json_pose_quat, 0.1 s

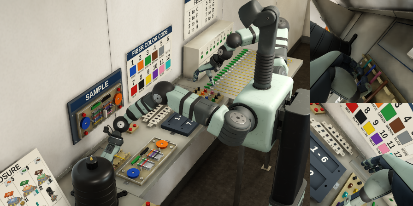R 429 -291 178, 0 1 -100, 100 0 0, 81, tips 13 -10 103, 18 89 104, 3 90 105, -11 90 102. L 572 326 13, 0 3 -100, -1 -100 -3, 1, tips 15 -30 90, 15 -49 92, 5 -37 62, -9 -34 55. Base. Camera -364 1410 1194, 46 -72 -52, -85 -52 -2
{"right": {"position": [0.429, -0.291, 0.178], "rotation": [0.002, -0.707, -0.708, -0.002], "gripper": 0.081, "thumb": [0.013, -0.010, 0.103], "index": [0.018, 0.089, 0.104], "middle": [0.003, 0.090, 0.105], "ring": [-0.011, 0.090, 0.102]}, "left": {"position": [0.572, 0.326, 0.013], "rotation": [0.017, -1.000, 0.005, 0.000], "gripper": 0.001, "thumb": [0.015, -0.030, 0.090], "index": [0.015, -0.049, 0.092], "middle": [0.005, -0.037, 0.062], "ring": [-0.009, -0.034, 0.055]}, "base": [0.000, 0.000, 0.000]}

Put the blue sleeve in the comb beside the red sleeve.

{"right": {"position": [0.429, -0.291, 0.177]}, "left": {"position": [0.571, 0.326, 0.010], "rotation": [0.017, -1.000, 0.006, 0.000], "gripper": 0.000}}
